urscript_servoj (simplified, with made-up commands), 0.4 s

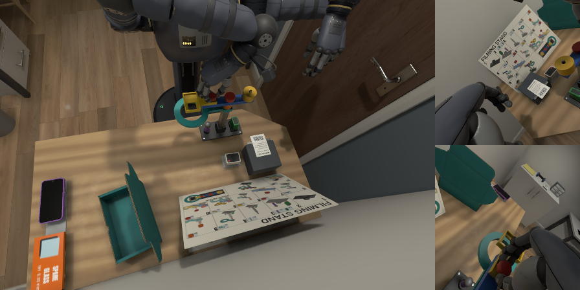R joints 135 -2 -108 91 125 -112 162, 405 -5 265, -1 -2 -100, 12 -99 2, 18, tips 15 29 124, 24 62 125, 6 64 125, -10 42 56, -22 42 51. L joints 120 79 -71 123 105 -94 29, 380 300 333, 0 0 -100, -94 34 0, 56, tips 15 -11 124, 24 -82 126, 6 -82 125, -10 -40 66, -21 -39 60. Torso joints 577. Base. Camera 750 -140 784, -33 20 -92, 24 96 12
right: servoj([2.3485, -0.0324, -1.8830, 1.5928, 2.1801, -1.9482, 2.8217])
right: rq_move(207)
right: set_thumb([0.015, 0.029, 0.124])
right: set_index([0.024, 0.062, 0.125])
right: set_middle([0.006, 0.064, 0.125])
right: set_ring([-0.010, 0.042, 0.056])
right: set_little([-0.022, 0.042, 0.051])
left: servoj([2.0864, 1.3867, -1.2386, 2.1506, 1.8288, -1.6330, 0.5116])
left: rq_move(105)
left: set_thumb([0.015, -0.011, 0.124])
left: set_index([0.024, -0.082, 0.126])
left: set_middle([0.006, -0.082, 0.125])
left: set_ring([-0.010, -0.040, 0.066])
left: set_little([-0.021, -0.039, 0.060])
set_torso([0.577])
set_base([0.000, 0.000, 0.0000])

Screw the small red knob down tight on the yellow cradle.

right: servoj([2.3855, -0.0239, -1.8878, 1.6350, 2.1457, -1.9052, 2.7206])
right: rq_move(209)
right: set_thumb([0.015, 0.028, 0.124])
right: set_index([0.024, 0.063, 0.125])
right: set_middle([0.006, 0.065, 0.125])
right: set_ring([-0.010, 0.041, 0.056])
right: set_little([-0.021, 0.042, 0.051])
left: servoj([2.0900, 1.3846, -1.2361, 2.1478, 1.8316, -1.6374, 0.5120])
left: set_thumb([0.015, -0.010, 0.124])
left: set_index([0.024, -0.083, 0.126])
left: set_ring([-0.010, -0.040, 0.065])
set_torso([0.575])
